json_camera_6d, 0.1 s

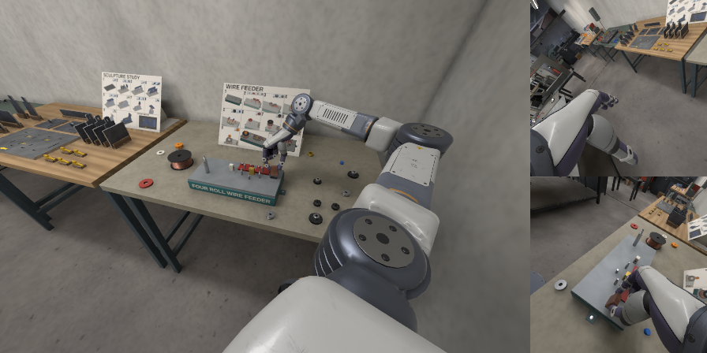R 34 -35 686, 6 92 39, -99 0 13, 11, tips 15 30 124, 15 66 125, 7 45 63, -10 42 56, -22 42 51. L -591 21 -130, 0 77 64, 81 37 -45, 96, tips 15 12 123, 21 -106 124, 4 -106 125, -13 -107 122, -28 -104 102. Base. Head -55 40. Camera 507, 0 -77 -64
{"right": {"position": [0.034, -0.035, 0.686], "rotation": [-0.120, 0.390, -0.913, -0.991, 0.004, 0.132], "gripper": 0.011, "thumb": [0.015, 0.030, 0.124], "index": [0.015, 0.066, 0.125], "middle": [0.007, 0.045, 0.063], "ring": [-0.010, 0.042, 0.056], "little": [-0.022, 0.042, 0.051]}, "left": {"position": [-0.591, 0.021, -0.130], "rotation": [0.580, -0.519, 0.627, 0.814, 0.370, -0.447], "gripper": 0.096, "thumb": [0.015, 0.012, 0.123], "index": [0.021, -0.106, 0.124], "middle": [0.004, -0.106, 0.125], "ring": [-0.013, -0.107, 0.122], "little": [-0.028, -0.104, 0.102]}, "base": [0.000, 0.000, 0.000], "head": [-0.951, 0.691]}

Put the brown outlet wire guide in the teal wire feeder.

{"right": {"position": [0.034, -0.031, 0.689], "rotation": [-0.118, 0.389, -0.914, -0.992, 0.001, 0.129], "gripper": 0.000, "thumb": [0.017, 0.044, 0.120], "index": [0.017, 0.052, 0.121], "middle": [0.007, 0.046, 0.063], "ring": [-0.011, 0.043, 0.055], "little": [-0.022, 0.042, 0.051]}, "left": {"position": [-0.591, 0.021, -0.131], "rotation": [0.580, -0.520, 0.627, 0.814, 0.370, -0.447], "gripper": 0.096, "thumb": [0.015, 0.012, 0.123], "index": [0.021, -0.106, 0.124], "middle": [0.004, -0.106, 0.125], "ring": [-0.013, -0.107, 0.122], "little": [-0.028, -0.104, 0.102]}, "base": [0.000, 0.000, 0.000], "head": [-0.950, 0.690]}
